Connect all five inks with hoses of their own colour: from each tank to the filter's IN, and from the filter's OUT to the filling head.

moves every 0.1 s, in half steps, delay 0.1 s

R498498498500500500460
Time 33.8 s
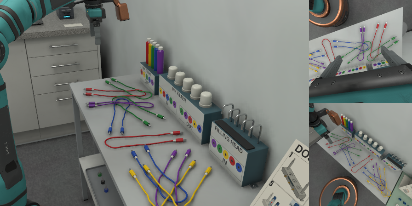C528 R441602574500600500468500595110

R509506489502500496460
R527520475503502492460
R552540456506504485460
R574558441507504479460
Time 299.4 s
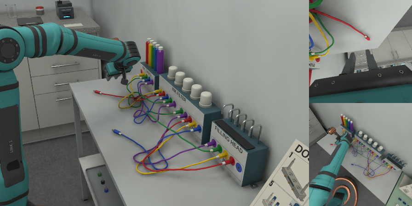C528 R451654598458572556420500440029

R448532528500458500500
R459524521498466500500
R468518514498474500500
R479510507
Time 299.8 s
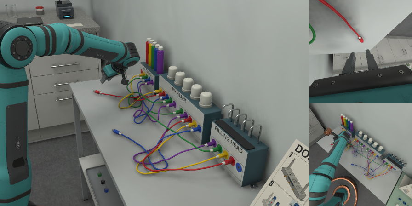C528 R443660603447572544436500423029

hold
hold
hold
hold
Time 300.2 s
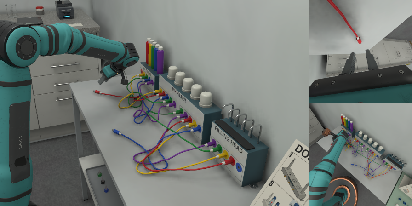C528 R441661604444572540442500419029

R491510505502498502500
R482524512502494502500
R469548522503490504500
R460564527503488504500
R465564524
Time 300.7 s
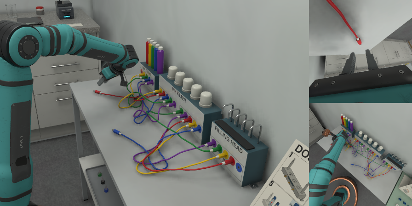C528 R439665606442571539444500417029

R474556517502494502500
R483542508
R490532503
R496524499500498500500
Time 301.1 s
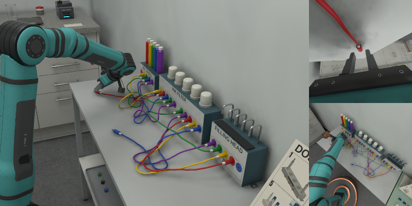C528 R434674610439570538447500415029

R498516500
hold
hold
hold
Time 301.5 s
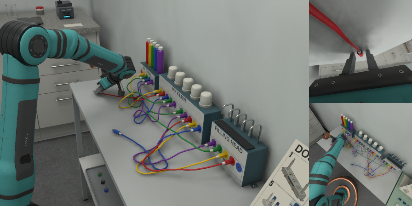C528 R433678610439570537448500415029

R498498498500500500471
hold
hold
hold
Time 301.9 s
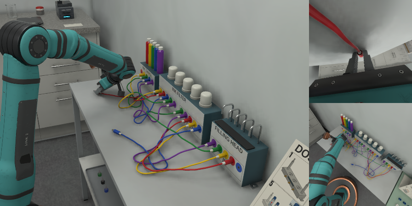C528 R433678610439570537448500415014

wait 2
R506458503500512500500
R513422510500526500500
R520402515502540500500
R524408517502548498500
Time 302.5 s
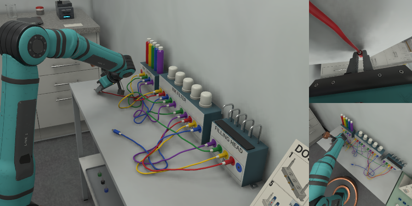C528 R434674611441570539444499417013

R526422519502552498500
R527430522502554500500
R527432522502554500500
R527434522502554500500
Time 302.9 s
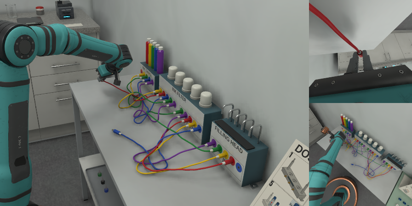C528 R438661614453570554425500434013

R525436521500554498500
R525438521500554498500
R526444519500554498500
R526454519502552500500
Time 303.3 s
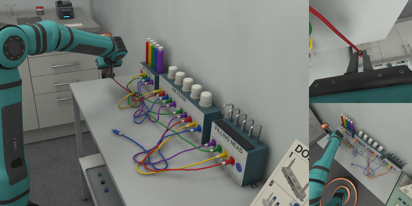C528 R442652617470570565409499458013

R528468520502552500500
R525478521502552500500
R525488521500554498500
R525492521500554498500
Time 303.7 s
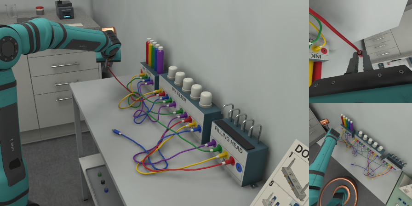C528 R447646621489570570401499485013

R525494521500554498500
R525496521502554498500
R525498521502554498500
R525498521502554498500
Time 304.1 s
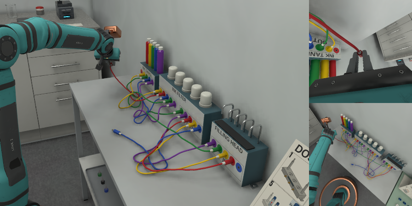C528 R451646624509570570401499514013

R527502522502554500500
R527506522500554500500
R527510522500554500500
R527514522500554498500
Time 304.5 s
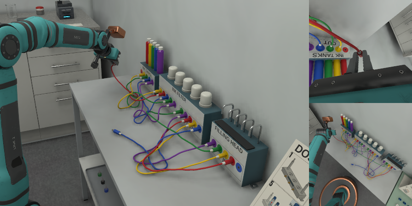C528 R455647628529570565409499541013

R527518522500554498500
R527518522502554498500
R528518520502554498500
R527518522502554498500
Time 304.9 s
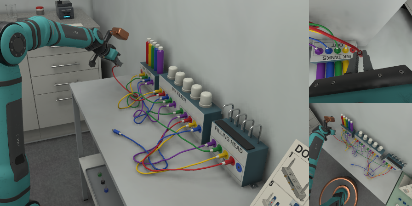C528 R459650632546570554424500565013

R529520522500554498500
R535524525500552500500
R547530528500546500500
R559534530500536500500
